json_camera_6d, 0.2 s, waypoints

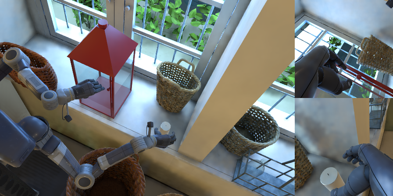R 96 187 1346, 12 -26 96, 96 27 -5, 80, tips 15 -1 124, 21 94 125, 4 94 125, -12 95 122, -27 93 108. L -234 -39 1195, 44 -13 89, -83 31 46, 14, tips 15 -27 125, 15 -67 126, 6 -44 75, -10 -40 66, -21 -39 59. Camera 1376, 11 -54 -83
{"right": {"position": [0.096, 0.187, 1.346], "rotation": [0.249, -0.928, -0.278, 0.961, 0.272, -0.048], "gripper": 0.080, "thumb": [0.015, -0.001, 0.124], "index": [0.021, 0.094, 0.125], "middle": [0.004, 0.094, 0.125], "ring": [-0.012, 0.095, 0.122], "little": [-0.027, 0.093, 0.108]}, "left": {"position": [-0.234, -0.039, 1.195], "rotation": [0.338, 0.941, -0.026, -0.831, 0.311, 0.461], "gripper": 0.014, "thumb": [0.015, -0.027, 0.125], "index": [0.015, -0.067, 0.126], "middle": [0.006, -0.044, 0.075], "ring": [-0.010, -0.040, 0.066], "little": [-0.021, -0.039, 0.059]}}

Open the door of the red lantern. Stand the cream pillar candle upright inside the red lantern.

{"right": {"position": [0.093, 0.196, 1.360], "rotation": [0.249, -0.928, -0.278, 0.961, 0.272, -0.048], "gripper": 0.080, "thumb": [0.015, -0.001, 0.125], "index": [0.021, 0.095, 0.126], "middle": [0.004, 0.094, 0.125], "ring": [-0.012, 0.095, 0.122], "little": [-0.027, 0.096, 0.106]}, "left": {"position": [-0.237, -0.030, 1.211], "rotation": [0.338, 0.941, -0.026, -0.831, 0.312, 0.460], "gripper": 0.014, "thumb": [0.015, -0.026, 0.125], "index": [0.015, -0.067, 0.126], "middle": [0.006, -0.044, 0.075], "ring": [-0.010, -0.040, 0.066], "little": [-0.021, -0.039, 0.060]}}
